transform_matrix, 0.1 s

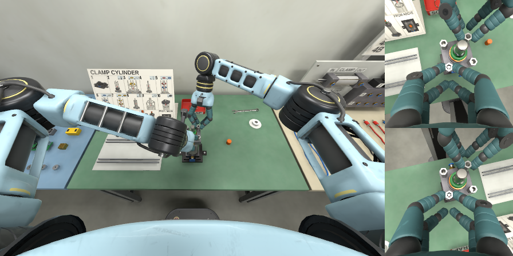R 455 -28 194, -44 10 -89, 22 98 0, 10, tips 19 -12 131, 19 14 131, -19 9 130, -19 -9 130. L 371 27 193, 44 -11 -89, -22 -97 0, 8, tips 19 12 130, 19 -12 131, -19 -6 128, -19 6 129. Base. Head 0 54. Camera 128 0 621, 58 0 -81, 0 -100 0
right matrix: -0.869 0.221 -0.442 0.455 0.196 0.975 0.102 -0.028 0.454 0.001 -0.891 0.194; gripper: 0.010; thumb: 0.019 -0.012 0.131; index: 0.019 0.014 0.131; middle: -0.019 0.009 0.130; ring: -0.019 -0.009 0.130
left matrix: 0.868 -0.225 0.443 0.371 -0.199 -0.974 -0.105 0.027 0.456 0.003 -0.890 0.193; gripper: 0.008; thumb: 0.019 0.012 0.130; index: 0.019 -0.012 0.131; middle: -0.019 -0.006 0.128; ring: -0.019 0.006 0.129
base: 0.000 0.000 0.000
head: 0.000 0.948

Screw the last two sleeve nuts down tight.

right matrix: -0.863 0.246 -0.440 0.456 0.219 0.969 0.113 -0.029 0.455 0.001 -0.891 0.194; gripper: 0.000; thumb: 0.019 0.002 0.124; index: 0.019 -0.009 0.119; middle: -0.019 -0.010 0.119; ring: -0.019 0.010 0.120
left matrix: 0.863 -0.250 0.440 0.371 -0.221 -0.968 -0.117 0.028 0.455 0.003 -0.891 0.193; gripper: 0.000; thumb: 0.019 -0.002 0.124; index: 0.019 0.011 0.119; middle: -0.019 0.011 0.119; ring: -0.019 -0.011 0.120
